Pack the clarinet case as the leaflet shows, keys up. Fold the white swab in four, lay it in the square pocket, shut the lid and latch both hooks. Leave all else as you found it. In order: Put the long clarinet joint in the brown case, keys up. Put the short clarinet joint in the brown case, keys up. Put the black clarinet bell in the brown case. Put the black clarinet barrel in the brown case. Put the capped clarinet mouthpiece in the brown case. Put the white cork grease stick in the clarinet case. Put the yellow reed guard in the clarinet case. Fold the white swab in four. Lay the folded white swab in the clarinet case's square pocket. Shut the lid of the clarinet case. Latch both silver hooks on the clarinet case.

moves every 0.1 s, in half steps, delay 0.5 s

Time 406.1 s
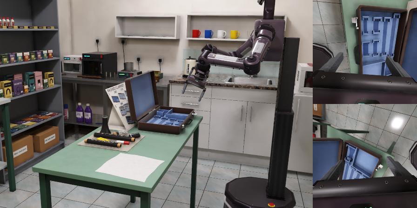C513 R575594853454589505588545513110e658551900 L557604760468594507416468544110e635544706

R486442491516466496500e472424493 L499458496489532497500e469450496
R488440490513466496500e475424490 L499456496490530495500e469440496
R488438492513466496500e481420488 L499454496492530497500e473436495
R486434494516468496500e482418484 L499454496492530497500e478436496
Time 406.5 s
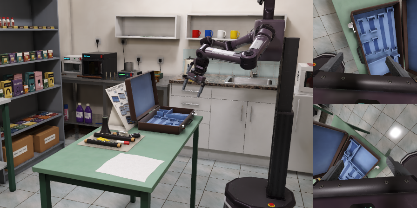C513 R571584851456590505583539539110e646530906 L556597758471595506429474565110e630536704

R488432492516468496500e487418480 L499452496492530497500e476438503
R488432490513466496500e492416477 L499450496490530495500e477440508
R486428494513466496500e497416476 L499448496490532495500e478438509
R486426494513466496500e500418470 L497446497492532497500e483436511
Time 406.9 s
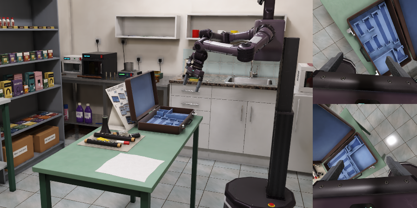C513 R567570849458591504569529566110e639508905 L554587757475597505448482584110e624521702

R488424492513466496500e504420466 L497446497493530495500e485436511
R488422492513466496500e509422459 L499446496493530495500e485436514
R488424492513468496500e510424455 L499446496492528497500e489438518
R489428494511470498500e513432452 L500450494492526497500e488444516
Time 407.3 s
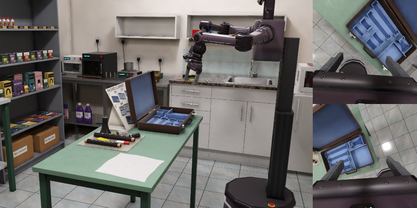C513 R563557847459591504553520582110e637494902 L554578756478598504466488593110e621511701

R492438494511474498500e513444455 L502456496493524495500e491452519
R494450497509480498500e510458458 L500462497494520497500e492460518
R497470500504488499500e505478473 L500476500e494474514
hold
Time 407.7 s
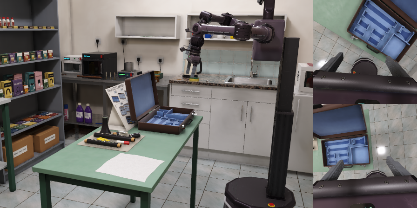C513 R560540846461592503530509595110e639476895 L553567755483598503489495599110e619497703

R503498503 L503498503500500500500
hold
hold
R506500500 B501502499
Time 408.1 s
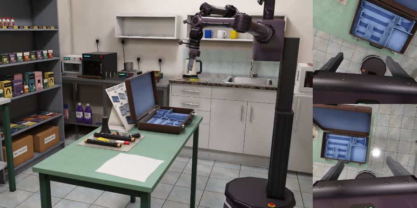C513 R557527844463593503511501599110e642462887 L552558753486599501507500600110e618486705

B504507498
B507513497
B510518495
B513523494
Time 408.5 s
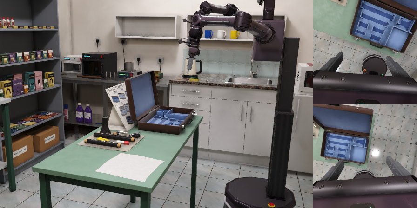C513 R556525844463593503509500600110e643461886 L552557753486599501508500600110e618485706

B516529492
L501500499 B519533491
B521537490
B523540489
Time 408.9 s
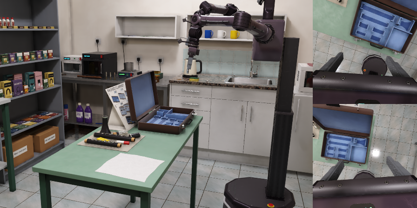C513 R555525843463593503509500600110e641461884 L550556752485599501509500600110e615485704

B525544488
B527547487
B529551486
B530553486
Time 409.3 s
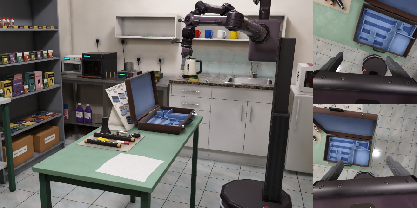C513 R543526835463593504512500599110e629462873 L536557745486599502512500599110e599485694

B531554486
B532555485
B532556484
B532557484
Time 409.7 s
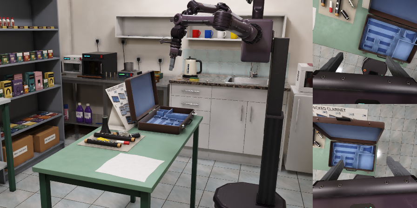C513 R528525826463593506516500599110e615462859 L517557736486599502515500599110e577485682

B532556485
B532555485
B531554485
B530552486
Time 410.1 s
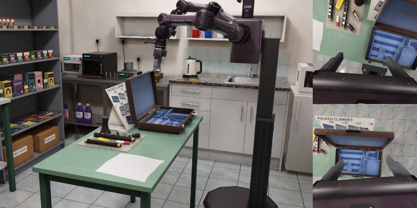C513 R511526816463593507520500598110e601462848 L496557726486599503519500598110e557485672

B528550486
B527547487
B525544488
B523540489
